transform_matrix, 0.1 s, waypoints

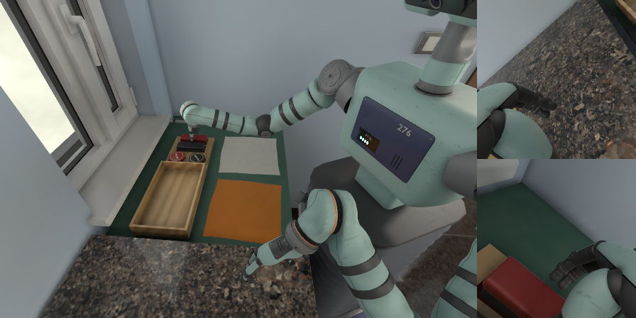R 470 -578 52, 16 -6 -99, -41 -91 -1, 47, tips 13 9 105, 18 69 105, 3 69 106. L 421 114 155, 0 0 -100, -100 0 0, 81, tips 13 10 103, 18 -89 104, 3 -90 105. Base. Camera 550 297 663, -24 -71 -66, -95 33 0
right matrix: 0.899 -0.409 0.156 0.470 -0.405 -0.912 -0.062 -0.578 0.167 -0.008 -0.986 0.052; gripper: 0.047; thumb: 0.013 0.009 0.105; index: 0.018 0.069 0.105; middle: 0.003 0.069 0.106
left matrix: 0.000 -1.000 -0.003 0.421 -1.000 0.000 0.001 0.114 -0.001 0.003 -1.000 0.155; gripper: 0.081; thumb: 0.013 0.010 0.103; index: 0.018 -0.089 0.104; middle: 0.003 -0.090 0.105
base: 0.000 0.000 0.000

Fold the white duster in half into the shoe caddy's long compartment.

right matrix: 0.931 -0.328 0.160 0.466 -0.325 -0.945 -0.047 -0.570 0.166 -0.008 -0.986 0.082; gripper: 0.048; index: 0.017 0.069 0.105
left matrix: 0.000 -1.000 -0.001 0.421 -1.000 0.000 0.000 0.114 0.000 0.001 -1.000 0.155
